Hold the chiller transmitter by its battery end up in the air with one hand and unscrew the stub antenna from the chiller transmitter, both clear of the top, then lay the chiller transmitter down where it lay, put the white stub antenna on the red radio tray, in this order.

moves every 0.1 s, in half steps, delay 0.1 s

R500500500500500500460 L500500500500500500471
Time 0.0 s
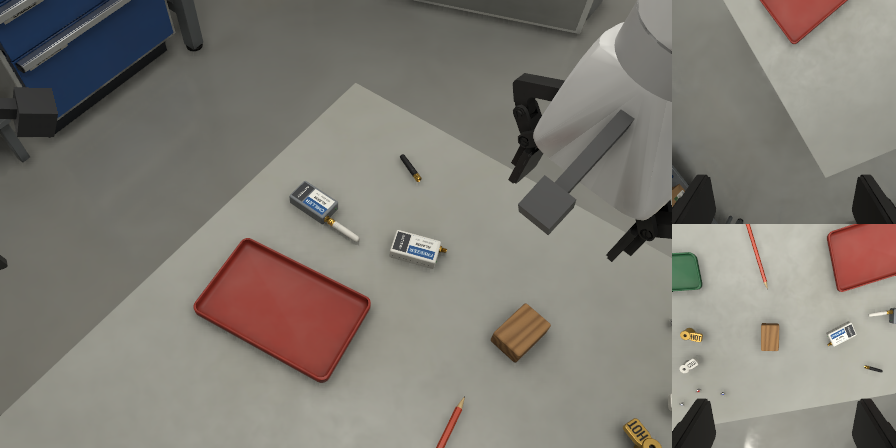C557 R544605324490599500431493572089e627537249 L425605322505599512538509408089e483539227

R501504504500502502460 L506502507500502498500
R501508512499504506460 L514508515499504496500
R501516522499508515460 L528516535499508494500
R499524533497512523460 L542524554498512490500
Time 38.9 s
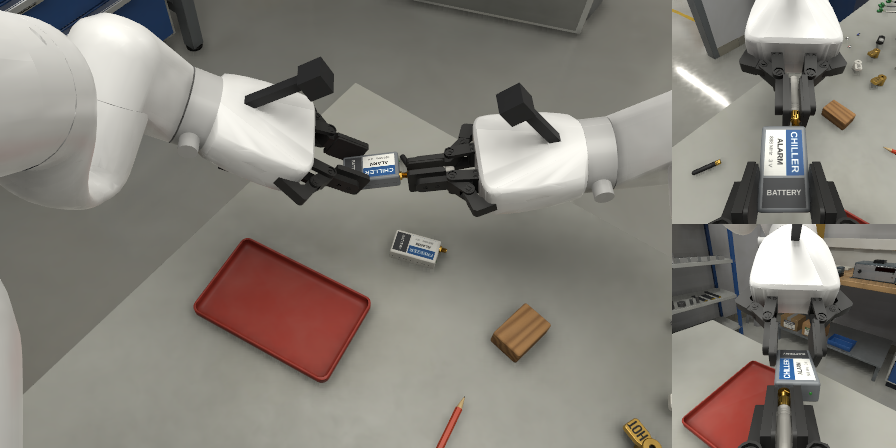C557 R519632354401517500498488599008e611552280 L501632356586550500500500400034e458542267

R500498500569488499500
R500498500535494501500
hold
hold
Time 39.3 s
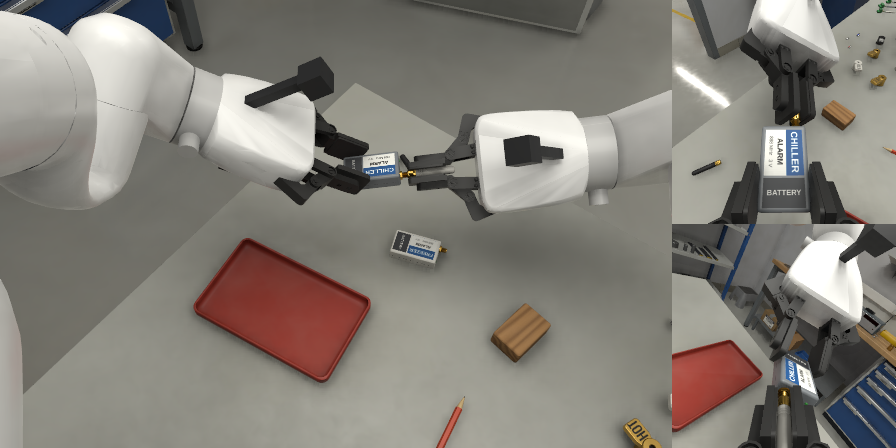C557 R519632354401517500491449585008e609552279 L501632356586550500500500400034e458542267

R500500500500500500511
hold
hold
hold
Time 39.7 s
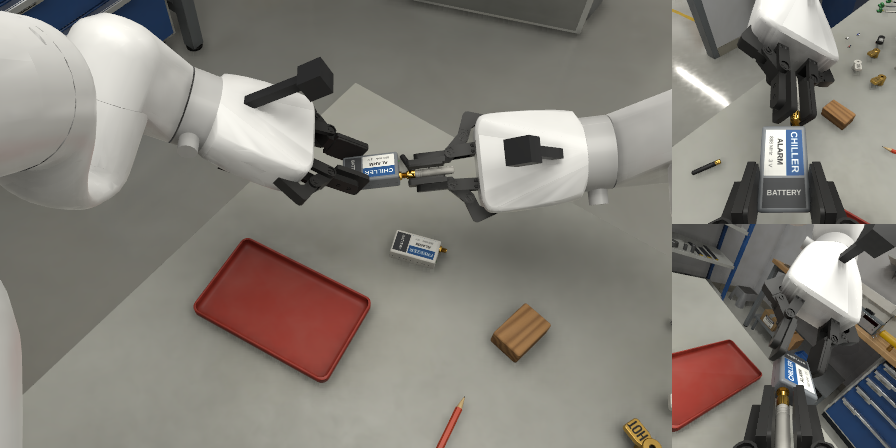C557 R519632354402517500491449585019e609552279 L501632356586550500500500400034e458542267

R500500498494500499500
R500500498469506500500
R498500500443510500500
R500500500422514498500
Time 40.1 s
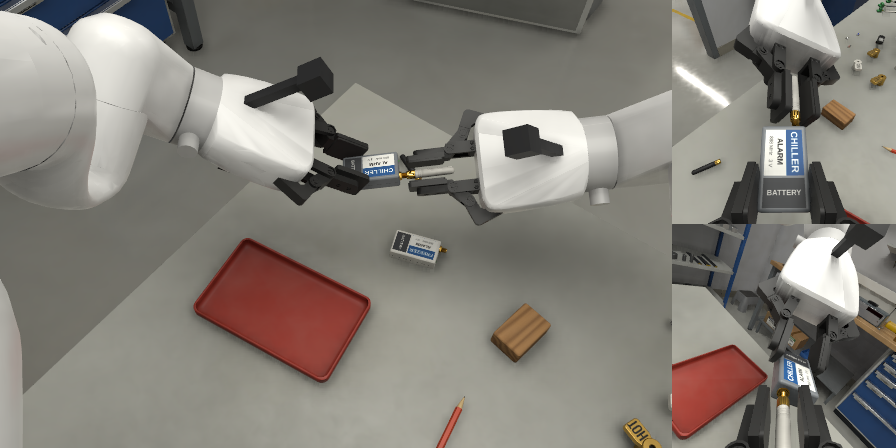C557 R519632354401517500494468595019e610552280 L501632356586550500500500400034e458542267

R500500502412516499500
R500500500408516499500
R500502500408516499500
R500500500406516500500
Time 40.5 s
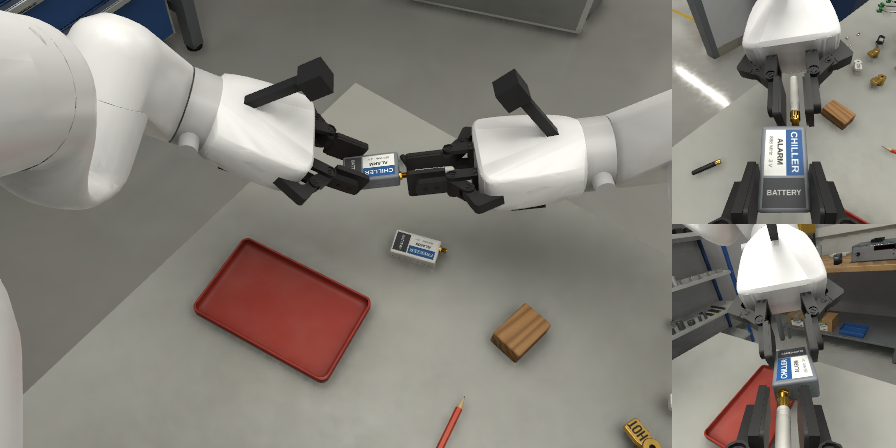C557 R519632354402517500504526597019e610552280 L501632356586550500500500400034e458542267

R498498498406516500500
R500500500406516500500
R502500502412514499500
R500500500435502494500e495504505
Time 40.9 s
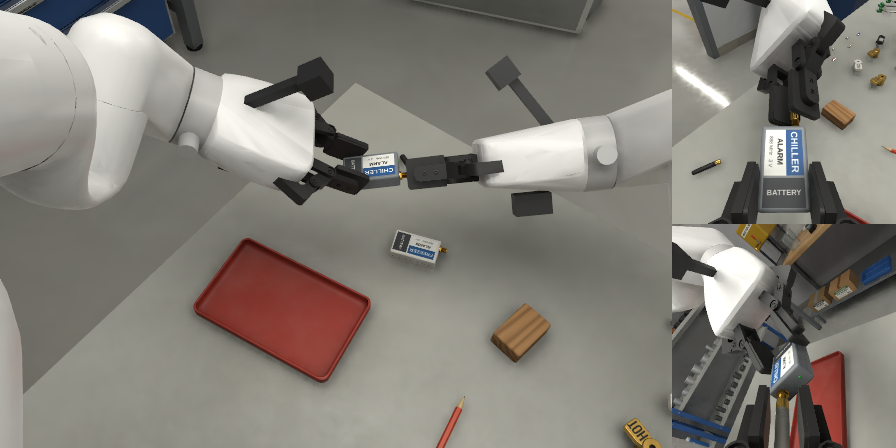C557 R519632354401517499514585550019e612552281 L501632356586550500500500400034e458542267

R500496502461488490500
R503496505475480489500
R504500507479478490500
R503500505480476492500
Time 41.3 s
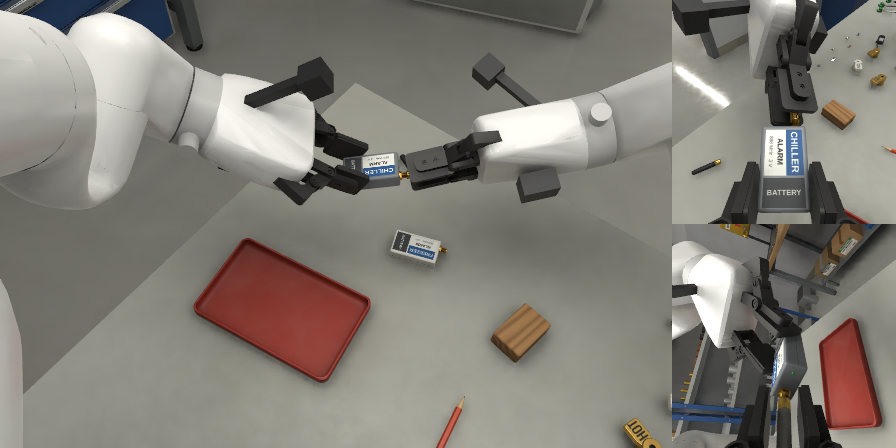C557 R519632354403522486517593532019e611554283 L501632356586550500500500400034e458542267

R504498507480476492500
R506498507480476494500
R503498503482472494500
R503500505484472493500
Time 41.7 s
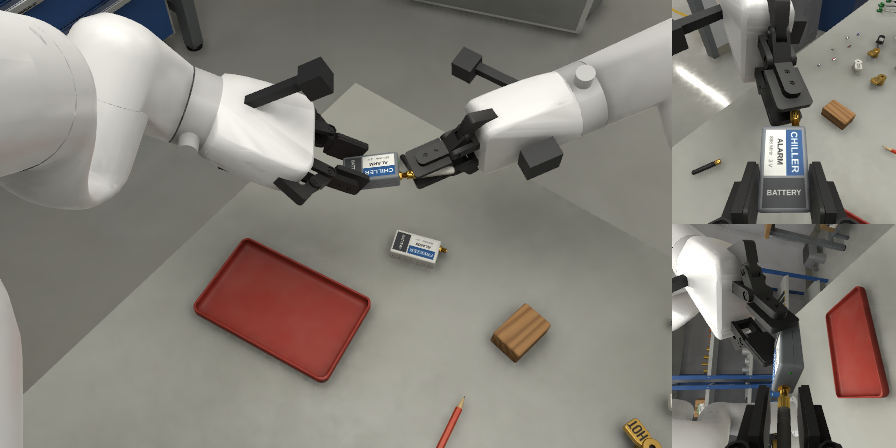C557 R520632355410523463517597520019e609563293 L501632356586550500500500400034e458542267

R504498507487470495500
R503500505487470497500
R506500507489472496500
R503498505493476497500
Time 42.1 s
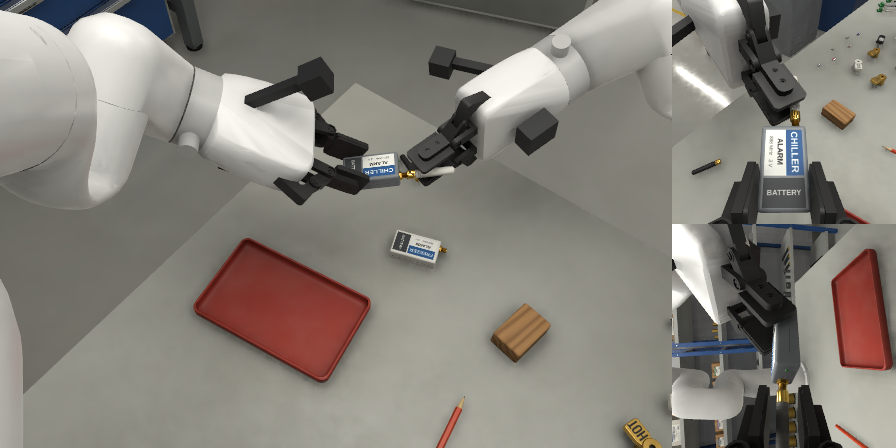C557 R521631357421523443517597514019e608577302 L501632356586550500500500400034e458542267

R503500503496484499500
R502498500498492500500
hold
hold
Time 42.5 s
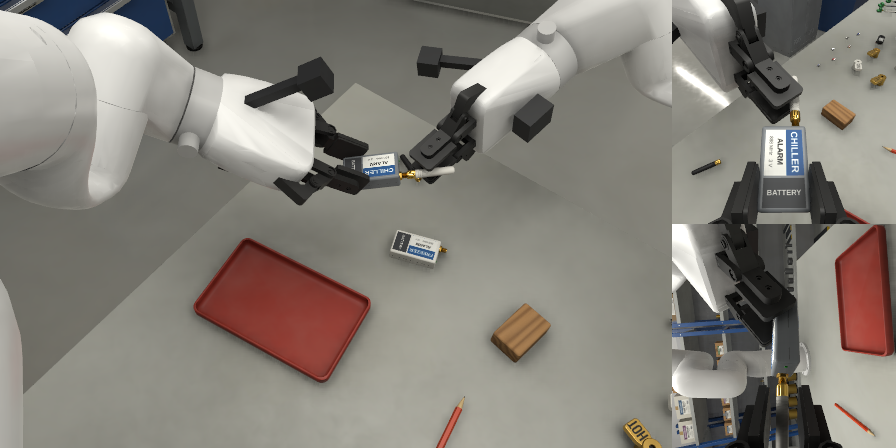C557 R522631357426522436517598514019e608584305 L501632356586550500500500400034e458542267

R500502500
hold
hold
R500500500500500500481
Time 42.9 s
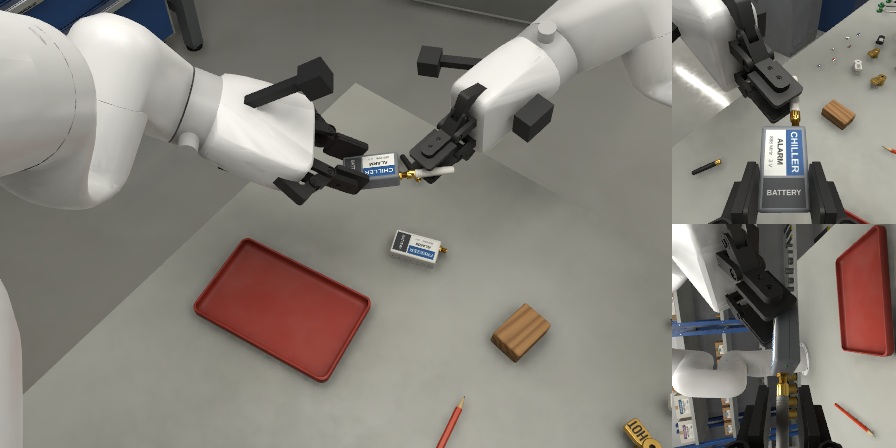C557 R522631357426522436517598514019e608584305 L501632356586550500500500400034e458542267

hold
hold
hold
hold
hold
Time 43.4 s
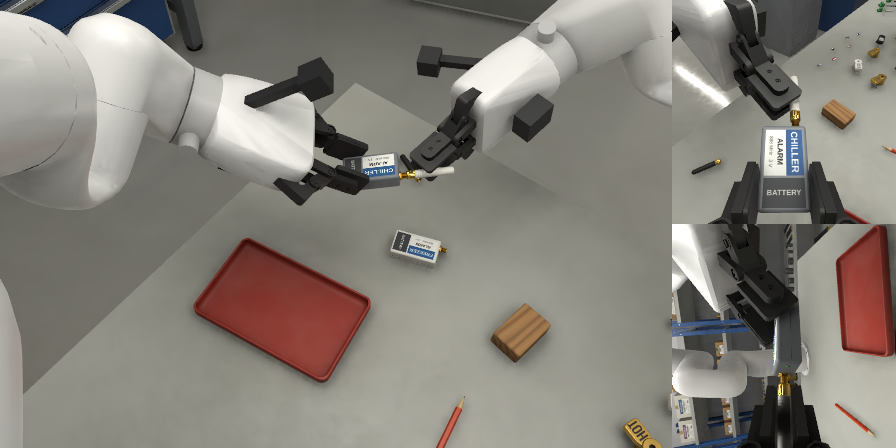C557 R522631357426522436517598514008e608584305 L501632356586551500500500400034e458542267

hold
hold
R500500500504498499500 L500500500496502499500
R500498500512498499500 L500500502490502500500
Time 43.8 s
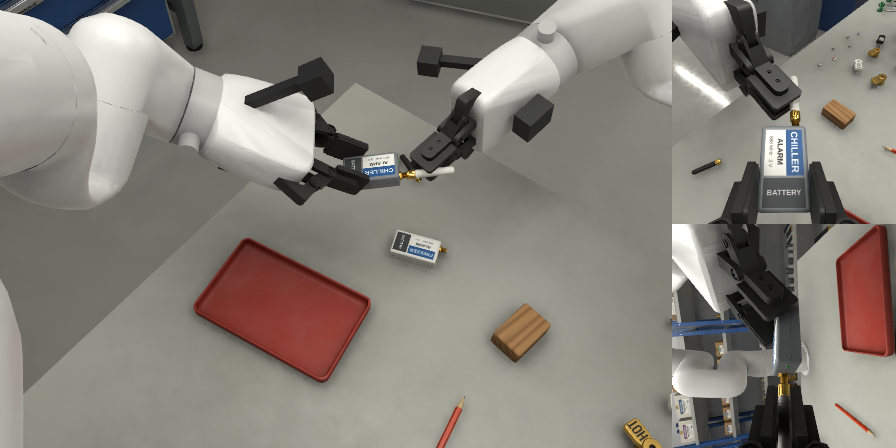C557 R522631357426522436517598514008e608584305 L501632356586551500500500400034e458542267

R500498500522496499500 L500500502484504499500
R498496500531494500500 L501500504475504499500
R498496500535494501500 L501504504469504499500
R500496500537494500500 L501502504469506499500
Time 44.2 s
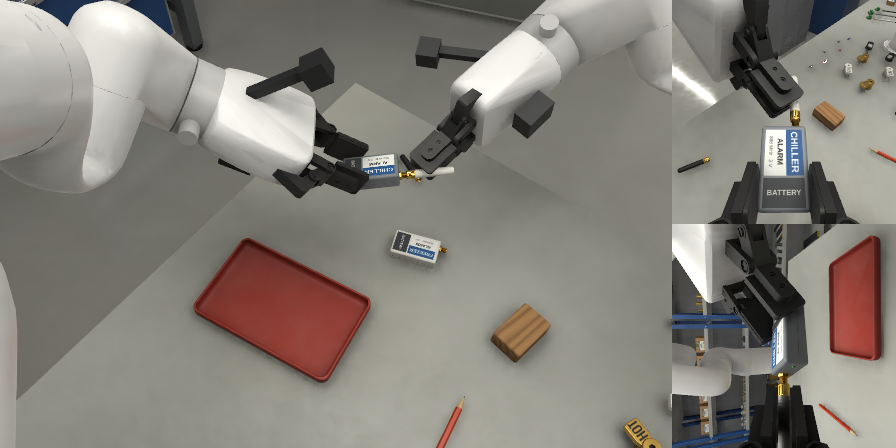C557 R521631357428533439516593532008e606578302 L501632357586550490498484401034e454546274

R500496498537494500500 L500504502469506499500
R500496498539492500500 L500504502469506499500
R502498498539492500500e488458464 L502504502469506500500
R500496498537494500500 L502502502469506500500
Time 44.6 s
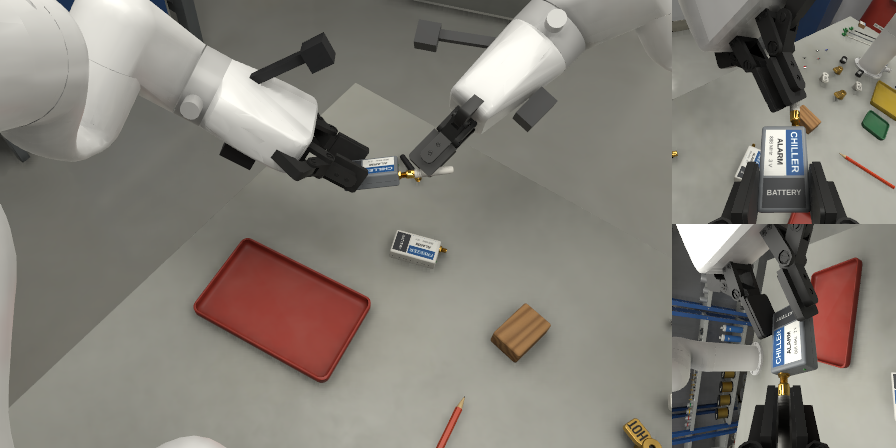C557 R521630357431549447514581557008e604569295 L501633357586545475494462408034e450552282

R500496498537494500500 L502504502469506499500
R499498496537492500500 L502506502469504499500
R499496496539492500500 L502504502469504500500
R499496496537494500500 L502502502469506500500
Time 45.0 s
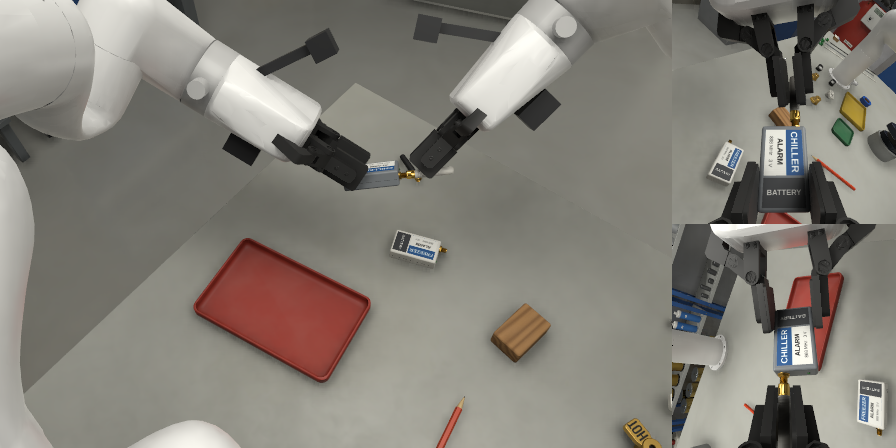C557 R521629356434563459511562578008e604560286 L501634358584538462490442419034e448559290

R499496496537494500500 L502504500469506499500
R499498494537494500500 L502506500469506499500
R501498496537492502500 L502504500469506500500
R501498496537492502500 L502504500469504500500
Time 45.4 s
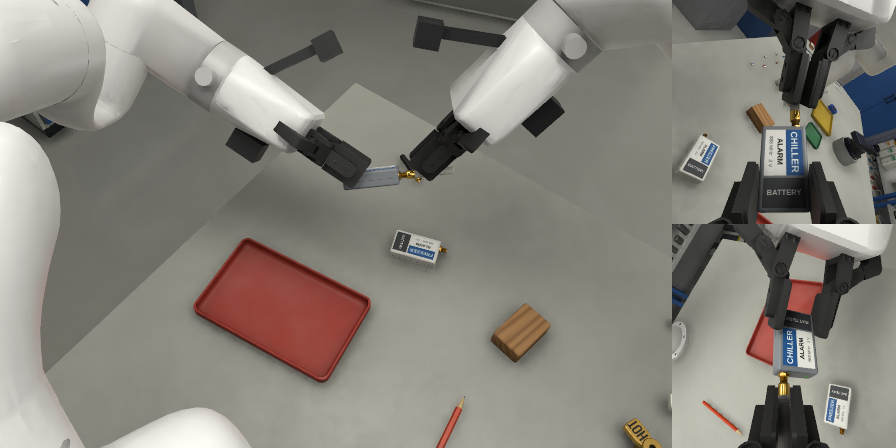C557 R521628355435572475507538592008e606553277 L502635358582528450486425435034e446568298

R501498496537494500500 L502504500469504500500
R503498495537494500500 L502506500469506499500
R503498495537494500500 L500504500469504499500
R503500495537494500500 L500506498469504499500
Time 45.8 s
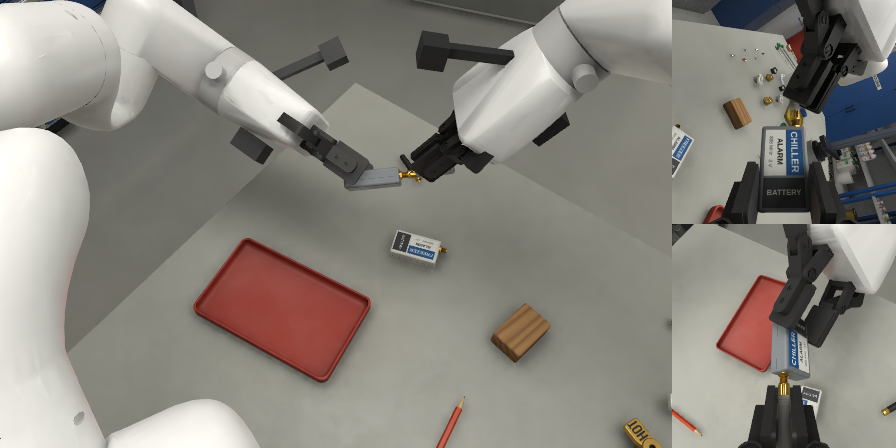C557 R522628354436576493502511599008e609547270 L502636358580516442485412455034e446578303

R498498492537492500500 L502504500469506499500
R498500492537492500500 L503504497469506499500
R499500494531496500500 L500504500475504499500
R499500496522498499500 L498502500482502500500
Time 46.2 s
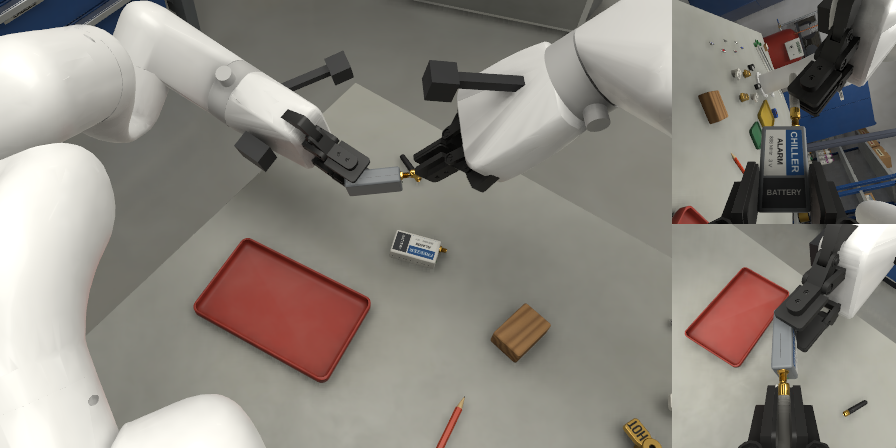C557 R522628353435576510497484599008e611544264 L502637357578502438483404476034e446587307

R500500498512498499500 L502500498490502500500
R502500500 L502500500496502499500
L500500500
hold
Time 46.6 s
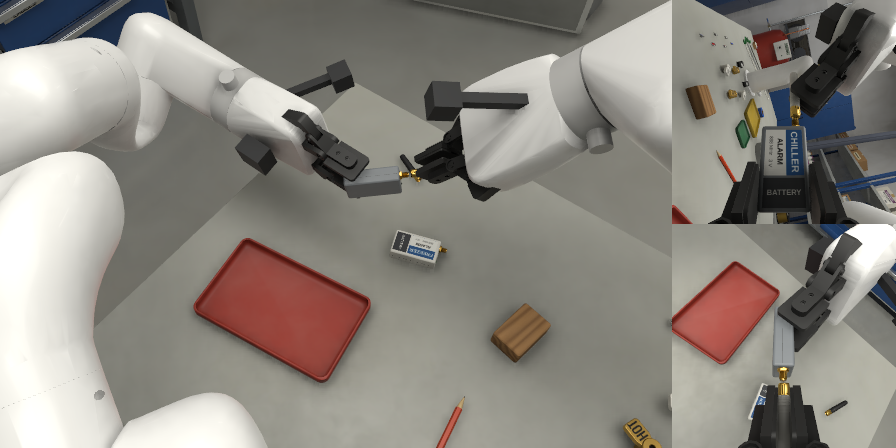C557 R522628353435575515496477597008e612544263 L502637358577498437483403482034e446589308

hold
hold
R502500500500500502500 L496502501504500499500
R502500498498500502500 L492502500510502498500
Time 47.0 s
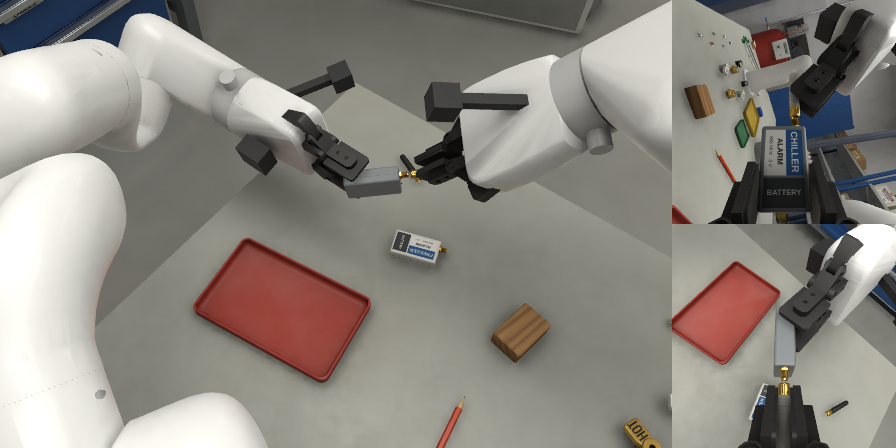C557 R522628353435575515496477597008e612544263 L502637357577498436482403482034e446589308

R496502493495502505500 L484504501520506496500
R489506486491504506500 L480506504527510494500
R480512482491502506500 L479506507533510493500
R473514481491502506500 L477508509535512492500
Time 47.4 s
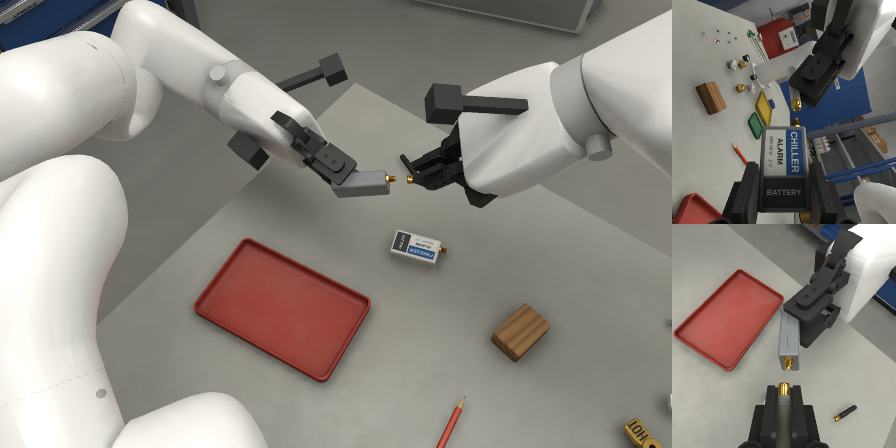C557 R521629351433573513498481598008e612543263 L498638358574505433478408468034e446590309

R467514481493502506500 L476508511535512492500
R467512481495502503500 L480510512533512493500
R465514481497500503500e479508498 L481512516533510493500
R468514484497502503500 L481512518535510492500
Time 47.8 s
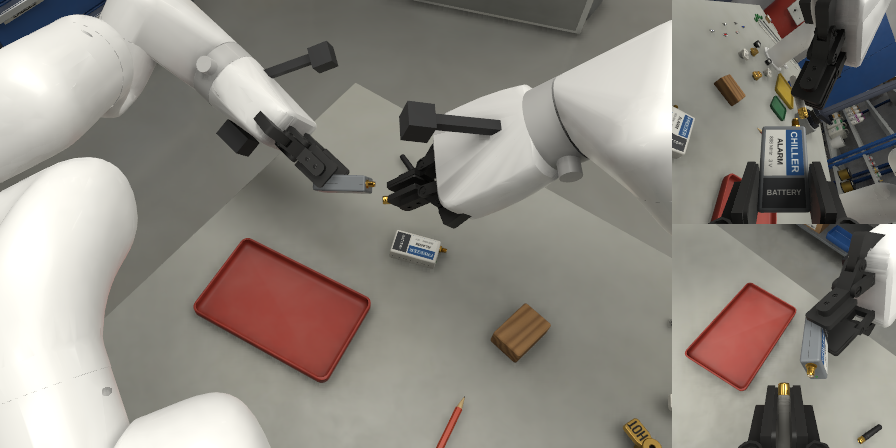C557 R513632346430571510500486599008e608545264 L493640361569520430468422446034e448593310

R468516484497502503500 L481514518535512492500
R468516484497502503500 L486514519535512492500
R468518484495502505500 L488518521533512493500
R468516484 L487520523533510493500
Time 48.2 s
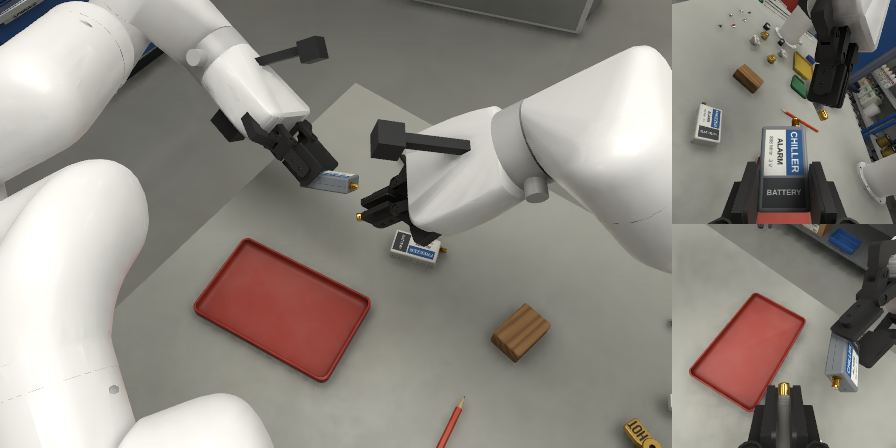C557 R507635343429570509501488599008e605547265 L490643365565533431460438433034e449594310

R470520484497500503500 L488522521533510493500
R466516485497500503500 L487522523535510492500
R468520484497502503500 L489524523535510492500
R468520486497502503500 L491528523535510492500
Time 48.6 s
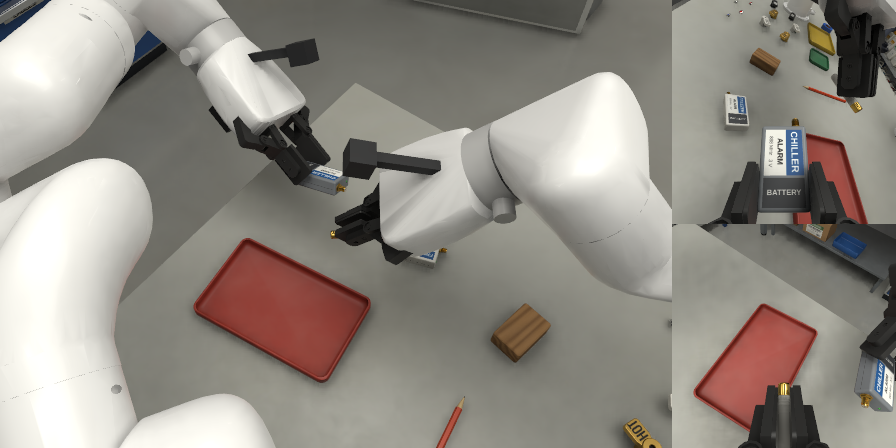C557 R499640340427568507502492600008e600550267 L487649370562547437450462422034e449593310

R471522488497502503500 L492532520535510492500
R471520488495502503500 L492532520535510492500
R470524486495500503500 L494536520536510494500
R471524490497500505500 L496540517534510495500
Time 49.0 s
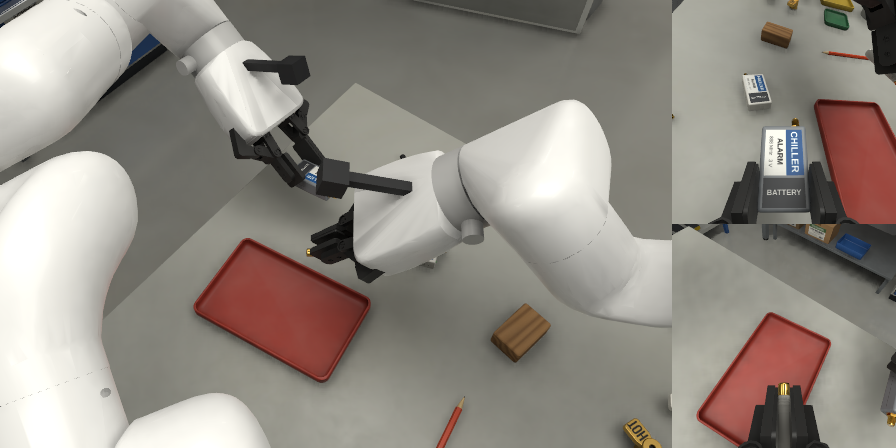C557 R494644338426567506503495600008e597552268 L486655374561557444443482420034e448590309

R472528492497502505500 L496546517529508494500
R476528491495502503500 L497554513522506495500
R478526494495502503500 L498556509512504497500
R483524498 L499550506
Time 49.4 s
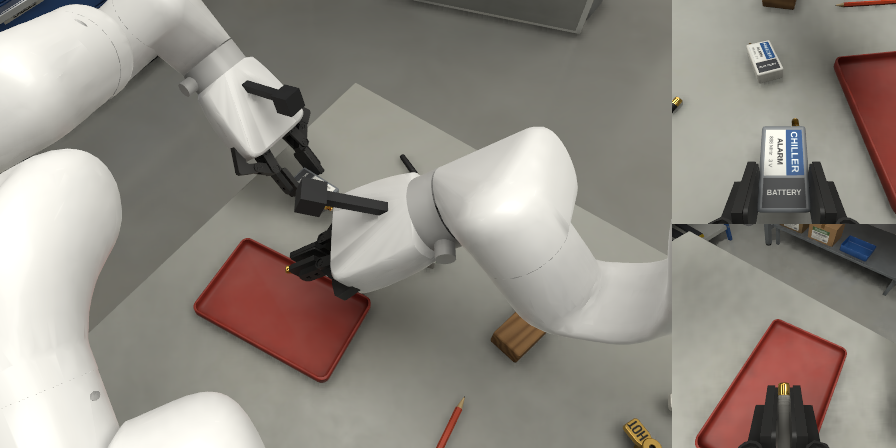C557 R488650336424565504504499600008e592558271 L485667377560564452438500422034e446589308

R489520498498500502500 L497538505
R496510501498502502500 L500524500
R498504502 L500508502
hold
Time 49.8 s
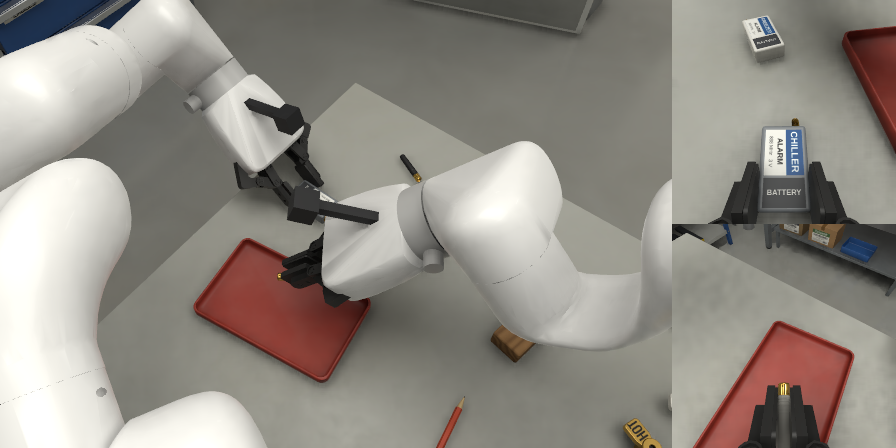C557 R486653336424564504505500600008e591559273 L485672378560564452438500422034e447592309

L500500500
hold
L500500500500500500540
R498502500 L500500500500500500540
R496508501 L500500500500500500540
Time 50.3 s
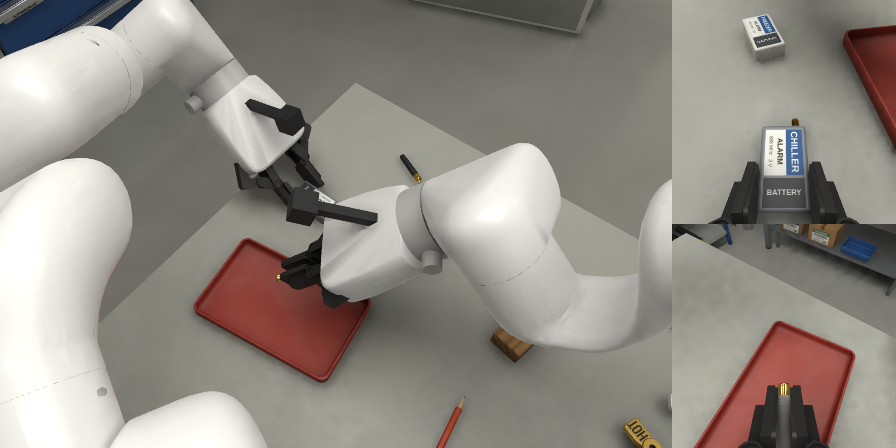C557 R486653335424564504505500600008e591560273 L485672378560565452438500422035e447593309

R490516500 L500500500500500500540
R485522499
R484526499
R484526501 L500498500
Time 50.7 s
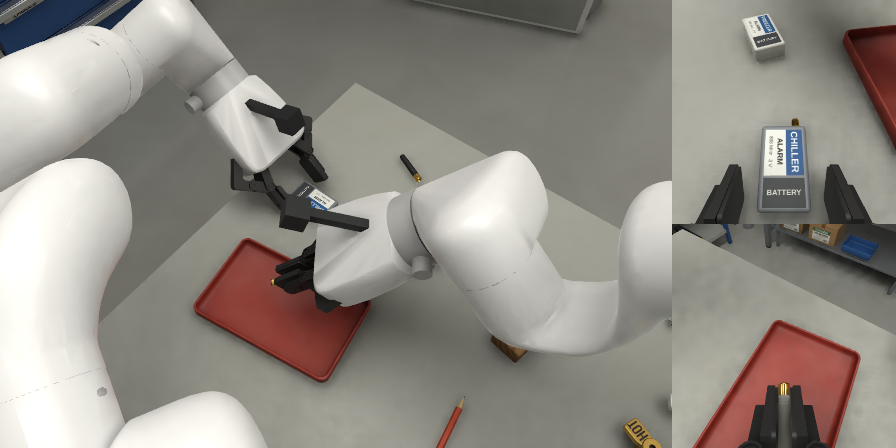C557 R483658336424564504505500600008e588563274 L485672378560565452438500422065e447593309

R488530501500498500500 L498488500
R488530501 L495474503
R490530502 L488452511
R492528500 L481434516
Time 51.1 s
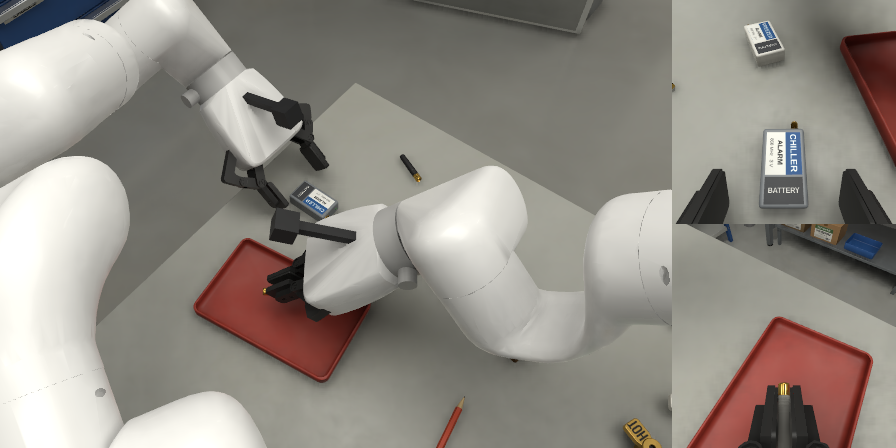C557 R481663336424564503504500600008e586567276 L484669378560565452438500422075e447592309

R494528499e486518501 L474422520
R494526501 L472424520
R496520501 L476440520
R500514500 L483454516
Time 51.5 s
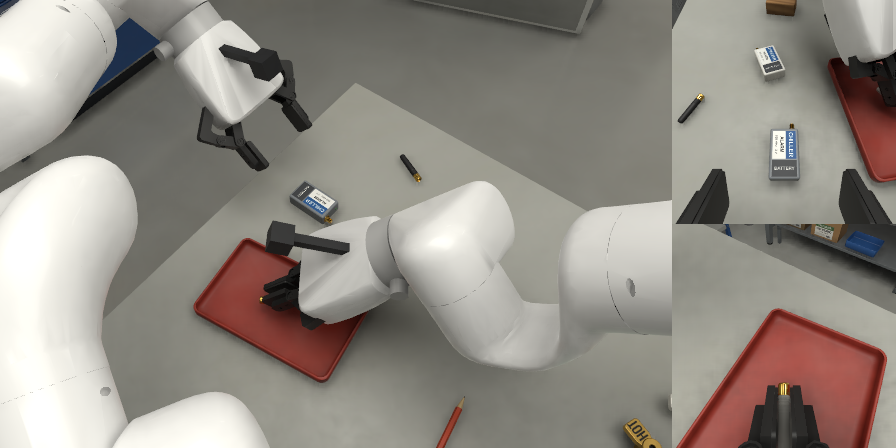C557 R480669336424564503504500600008e583571277 L479653383560565453438501422075e448592310

R500510498 L486466509e538580523
R500510498 L492482502e530560516
R500506500 Le511528506
hold
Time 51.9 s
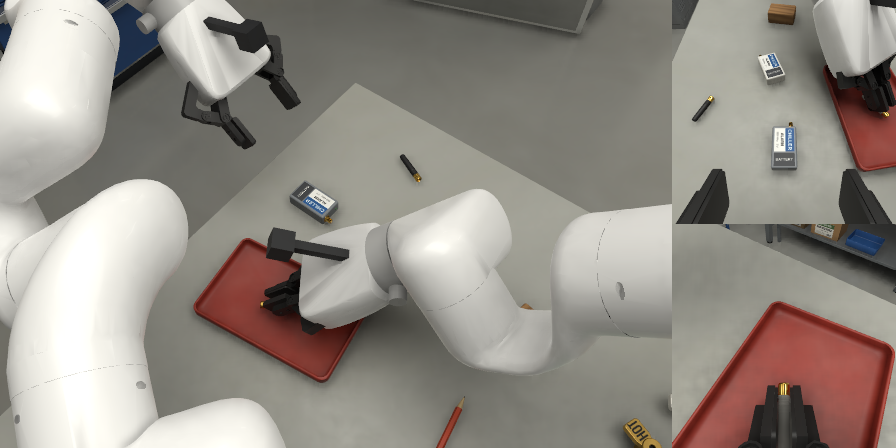C557 R479671336424564503504500600008e582572277 L476647385560565453438500421075e454604313

L500502498
R500500500
hold
R500500500500500500537
hold
